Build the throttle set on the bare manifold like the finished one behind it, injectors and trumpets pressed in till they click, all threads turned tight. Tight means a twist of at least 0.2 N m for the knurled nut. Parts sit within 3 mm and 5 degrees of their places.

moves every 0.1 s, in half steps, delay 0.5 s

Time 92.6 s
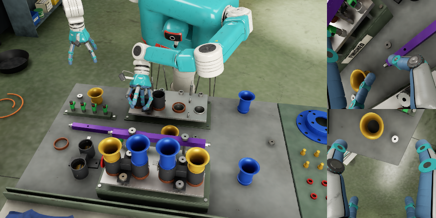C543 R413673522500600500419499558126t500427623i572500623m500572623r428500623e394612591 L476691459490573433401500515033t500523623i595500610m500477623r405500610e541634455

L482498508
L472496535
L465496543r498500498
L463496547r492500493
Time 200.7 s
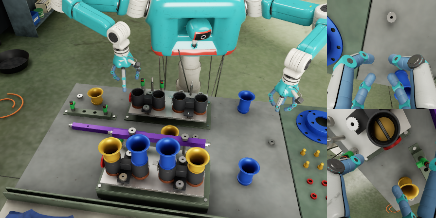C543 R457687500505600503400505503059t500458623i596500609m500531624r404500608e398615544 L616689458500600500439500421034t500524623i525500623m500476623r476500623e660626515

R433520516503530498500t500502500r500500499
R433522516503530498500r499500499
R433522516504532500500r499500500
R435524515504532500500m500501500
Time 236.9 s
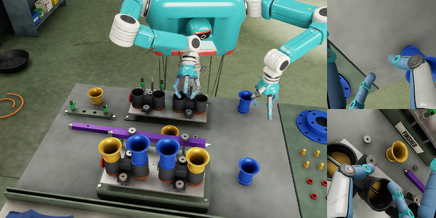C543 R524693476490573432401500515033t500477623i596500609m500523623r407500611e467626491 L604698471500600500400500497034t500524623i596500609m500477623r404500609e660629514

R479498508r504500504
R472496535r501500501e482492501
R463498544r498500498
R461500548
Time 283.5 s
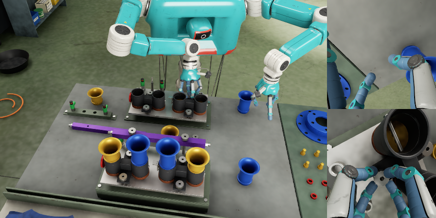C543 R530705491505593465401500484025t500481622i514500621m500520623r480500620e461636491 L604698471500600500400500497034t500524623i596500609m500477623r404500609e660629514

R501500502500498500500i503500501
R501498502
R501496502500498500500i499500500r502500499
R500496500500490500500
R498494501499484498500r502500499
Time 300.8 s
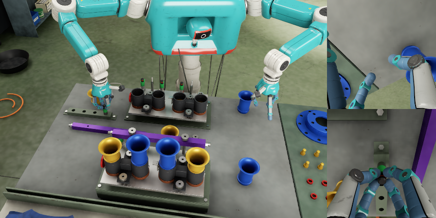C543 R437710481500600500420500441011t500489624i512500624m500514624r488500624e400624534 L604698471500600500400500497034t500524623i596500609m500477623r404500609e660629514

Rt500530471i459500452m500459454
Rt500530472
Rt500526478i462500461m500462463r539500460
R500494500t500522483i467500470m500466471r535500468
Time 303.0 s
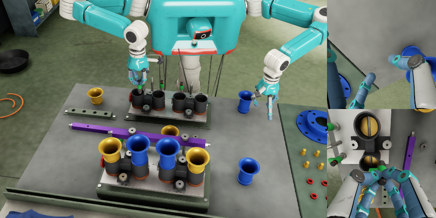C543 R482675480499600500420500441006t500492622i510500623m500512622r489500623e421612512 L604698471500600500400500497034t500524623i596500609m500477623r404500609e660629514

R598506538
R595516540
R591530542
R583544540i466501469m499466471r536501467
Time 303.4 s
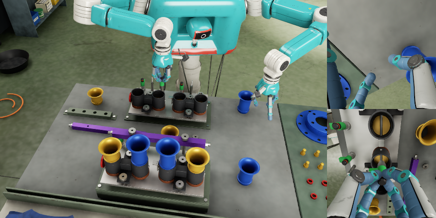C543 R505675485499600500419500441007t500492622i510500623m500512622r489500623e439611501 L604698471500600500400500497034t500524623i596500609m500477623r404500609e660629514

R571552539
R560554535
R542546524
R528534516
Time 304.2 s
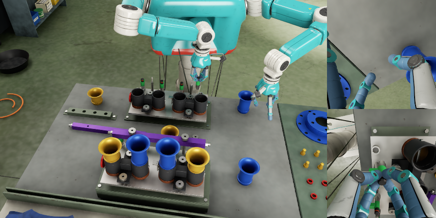C543 R541690500499600500420500441007t500492622i510500623m500512622r489500623e473619492 L604698471500600500400500497034t500524623i596500609m500477623r404500609e660629514

Ri466501469m499466471r536501466
R502502503499498503500i466501469m499466471r536501466
R502508503500496504500i466501469m498466471r536501466
R501512502500498504500i466501469m498466471r536501466
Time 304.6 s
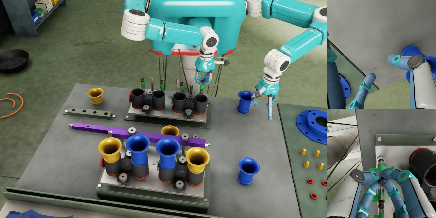C543 R544694502500600500419500441007t500492622i510500623m500512622r489500623e475621492 L604698471500600500400500497034t500524623i596500609m500477623r404500609e660629514

R499514503t499521485i466501469m498466471r536501466
R499514503t499521485i466501469m498466471r536501466
R499514503t499521485i466502469m498466471r536501466
R501516502t499521485i466502469m498466471r536501466
R500518500t499521485i466502469m498466471r536501466
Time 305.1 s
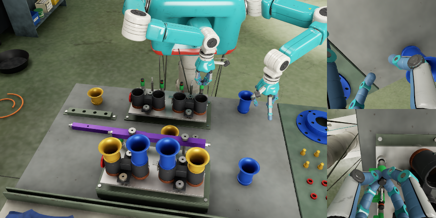C543 R544695502498600500420498439007t500492622i510500623m500512622r489500623e477622492 L604698471500600500400500497034t500524623i596500609m500477623r404500609e660629514

R498522501t499524481i463501463m498463466r539501460
R498526501t500529474i461500458m500461460r541500457
R498528501t500531471i459500453m500459455r542500451
hold
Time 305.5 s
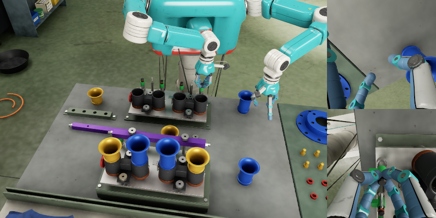C543 R544699502497600500420498439007t500492622i510500623m500512622r489500623e478623492 L604698471500600500400500497034t500524623i596500609m500477623r404500609e660629514

R498518501
R498510501
R498502501
R499494503
hold
R499492503
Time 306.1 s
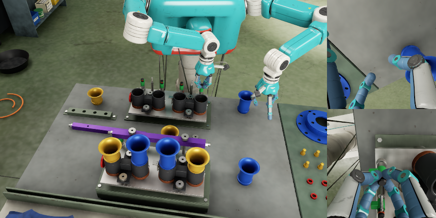C543 R544699502497600499420497440006t500492621i510500622m500511622r489500623e478624492 L604698471500600500400500497034t500524623i596500609m500477623r404500609e660629514

hold
hold
R499496503
hold
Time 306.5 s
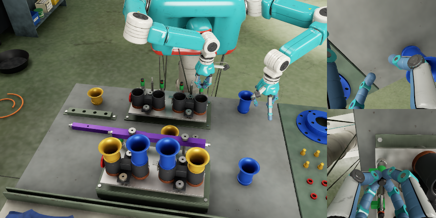C543 R544699502497600500420498439006t500492621i509500622m500511622r489500623e478624492 L604698471500600500400500497034t500524623i596500609m500477623r404500609e660629514

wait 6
R499498503t500523482i466500470m500466472r535500469
Rt500508496i488500494m500488494r513500494
Rt500499500i501500500m500501500r499500500
Rt500498500i502500500m500502500r498500500
Rt500497499i503500499m500502499r496500499
Rt500496499i505500499m500503499r495500499
Rt500493500i507500500m500506500r494500500
Rm500505501
R501492502t500496501m500502501
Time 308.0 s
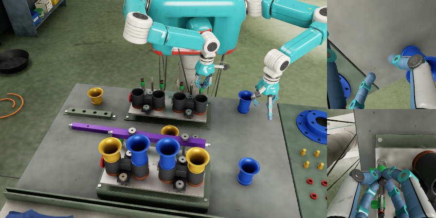C543 R544699502497600500420498439011t500490622i512500623m500514623r487500624e478624492 L604698471500600500400500497034t500524623i596500609m500477623r404500609e660629514

R500476500r499500500
R495460499t500493501i506500500m500505500r494500500
R484448496t500486501i514500500m500514500r486500500
R471444489
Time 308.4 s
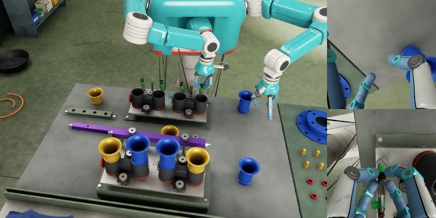C543 R544699502497600500420498439022t500483622i517500622m500519622r482500623e478624492 L604698471500600500400500497034t500524623i596500609m500477623r404500609e660629514

R448456479t500492500
R427470471499500498500
R412486463
R405496460500502500500
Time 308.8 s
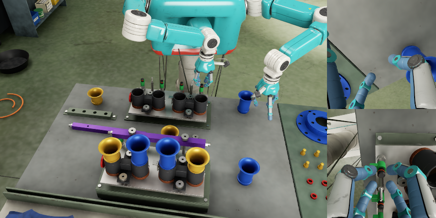C543 R542692501497600500420498439035t500475623i524500623m500523623r476500623e475619492 L604698471500600500400500497034t500524623i596500609m500477623r404500609e660629514

R405500460
R407500459
R405502460500500500500e417500532
R405502460e422498536
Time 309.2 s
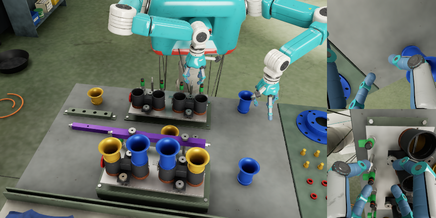C543 R528685495498600500420498440052t500468623i532500623m500533623r467500623e458616494 L604698471500600500400500497034t500524623i596500609m500477623r404500609e660629514

R405500460499502498500
R405502460
R405504460
R405508460
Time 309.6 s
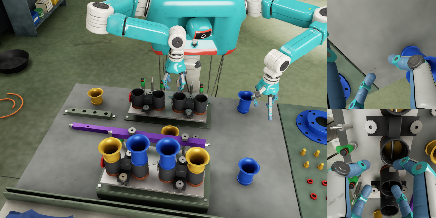C543 R507686486498600500420499440052t500468623i533500623m500533623r467500623e439617499 L604698471500600500400500497034t500524623i596500609m500477623r404500609e660629514

R408520461
R412532463500502500500
R417544465e472516523
R423552466
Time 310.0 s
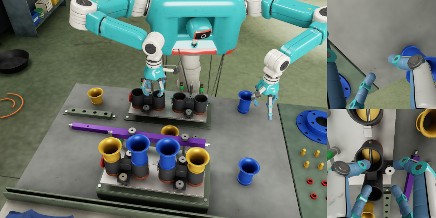C543 R489687478499600500419499441052t500468623i533500623m500533623r467500623e427617506 L604698471500600500400500497034t500524623i596500609m500477623r404500609e660629514

R424556468
R426556469499502498500
R430556471
R439550475
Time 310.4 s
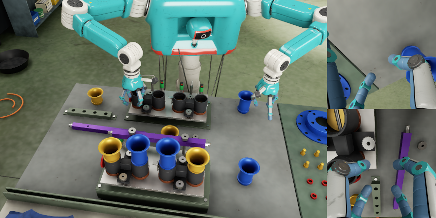C543 R466695468500600500419500442052t500468623i533500623m500533623r467500623e415621514 L604698471500600500400500497034t500524623i596500609m500477623r404500609e660629514

R454538480
R467524487
R484510496
hold
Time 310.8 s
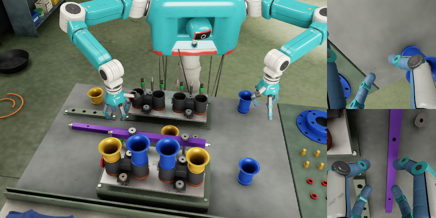C543 R450708461500600500418501442052t500468623i533500623m500533623r467500623e412628516 L604698471500600500400500497034t500524623i596500609m500477623r404500609e660629514

R501496502
hold
R500500500
R501510502
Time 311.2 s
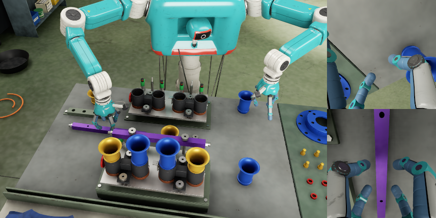C543 R442714458500600500418501442052t500468623i533500623m500533623r467500623e412632516 L604698471500600500400500497034t500524623i596500609m500477623r404500609e660629514

R501522502
R501530502
R501532502498500501500t500505500i496500500m500495500r505500500
R501526502t500512500i489500500m500488500r512500500
R501518502t500512500i489500500r512500500
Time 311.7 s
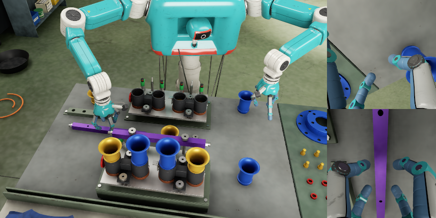C543 R442715457500600500418500442052t500468623i533500623m500533623r467500623e412632516 L604698471500600500400500497034t500524623i596500609m500477623r404500609e660629514

R501508502t500505500i490500500m500493500r505500500
Rt500498500i495500500m500495500r505500500
Rt500509496i488500495m500487495r513500495
R499498503t500525487i470500481m500469481r532500480
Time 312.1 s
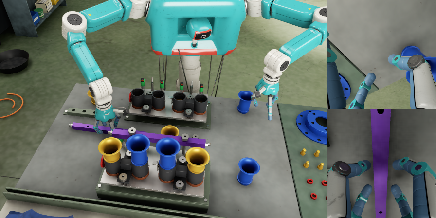C543 R443722457500600500418500442043t500473623i529500623m500529623r471500623e413636515 L604698471500600500400500497034t500524623i596500609m500477623r404500609e660629514

Rt500535475i458500463m500458463r544500461
Rt500534473i457500460m500457459r544500458
Rt500533474
hold
hold
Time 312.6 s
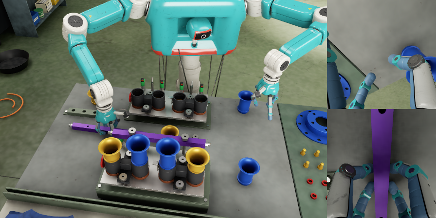C543 R443724458500600499418500442030t500478623i522500623m500521623r478500623e413637515 L604698471500600500400500497034t500524623i596500609m500477623r404500609e660629514

R502478503
R506460506
R520440514
R536426526e493456511
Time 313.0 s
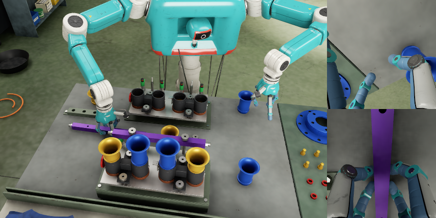C543 R443724458500600500418499442027t500481622i521500622m500521622r479500622e413637515 L604698471500600500400500497034t500524623i596500609m500477623r404500609e660629514

R549418536e494448513
R557418543
R560420548
R562420547500498500500
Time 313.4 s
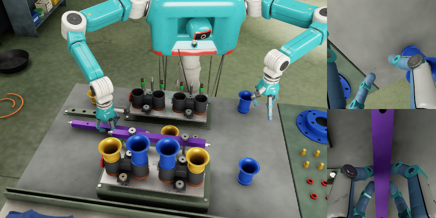C543 R445717459500600500418500442027t500481622i521500622m500521622r479500622e412633516 L604698471500600500400500497034t500524623i596500609m500477623r404500609e660629514

R568430553
R573442555
R580458558
R585472562
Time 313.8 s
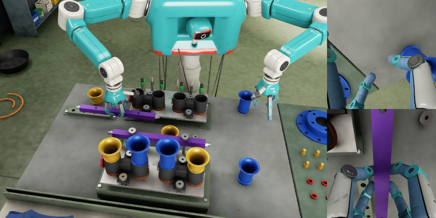C543 R456700467500600499418499442027t500481622i521500622m500521622r479500622e411623519 L604698471500600500400500497034t500524623i596500609m500477623r404500609e660629514

R588482564
R587490565502498499500e544490460
R587496565e555490456
R587498565t500532476m500457459e565494453
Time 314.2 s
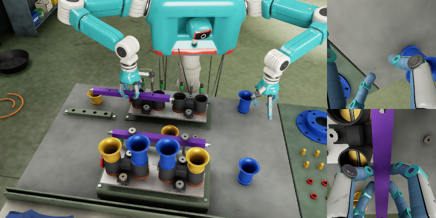C543 R472688479500600499419499442027t500481622i521500622m500521622r479500622e413617517 L604698471500600500400500497034t500524623i596500609m500477623r404500609e660629514

R583500563e568500454
R575498554e571500459
R557500543e561498469
R541498531
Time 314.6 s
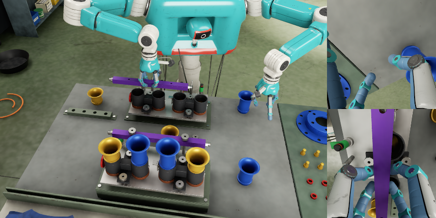C543 R491686493500600500419500441027t500481622i521500622m500521622r479500622e423615509 L604698471500600500400500497034t500524623i596500609m500477623r404500609e660629514

R522498517
hold
R499496503
hold
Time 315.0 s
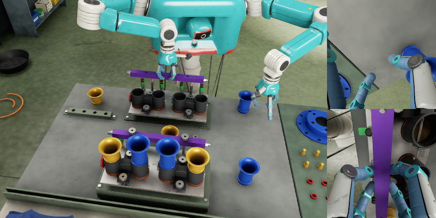C543 R507686505500600500419500441027t500481622i521500622m500521622r479500622e438615500 L604698471500600500400500497034t500524623i596500609m500477623r404500609e660629514

R499496503500498500500
R499500503
R499504503498498501500
R502508503
R501508502
